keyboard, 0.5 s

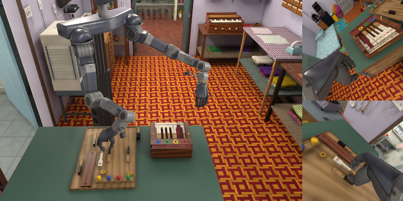R -251 989 975, -7 100 -1, -99 -7 -14, 20, tips 15 29 124, 24 64 125, 6 64 125, -10 41 66, -21 39 60. L 292 899 1282, -7 99 12, 3 -12 99, 20, tips 15 -29 124, 21 -64 125, 4 -64 126, -12 -65 122, -28 -67 109. Base. Camera 1890, 0 56 83, 100 0 0

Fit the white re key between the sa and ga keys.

R> a15 f6 s4 e5 x1 L> x1
